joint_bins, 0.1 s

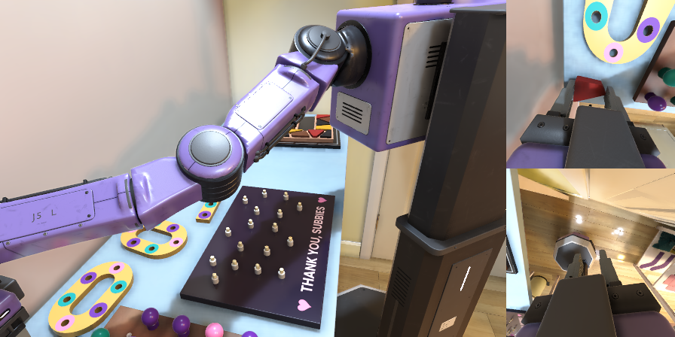R joints 163 0 -21 134 20 -35 -9, 353 -349 143, 0 0 -100, -21 -98 0, 33. L joints 126 129 85 41 -88 -107 -93, -64 825 27, 0 0 -100, -64 -77 0, 57. Torso joints 741. Base. Camera -458 569 473, 82 -29 -49, -37 -93 -6

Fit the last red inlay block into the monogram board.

128 128 128 128 128 128 128 89 127 134 133 145 132 115 137 127 128 128 128 128
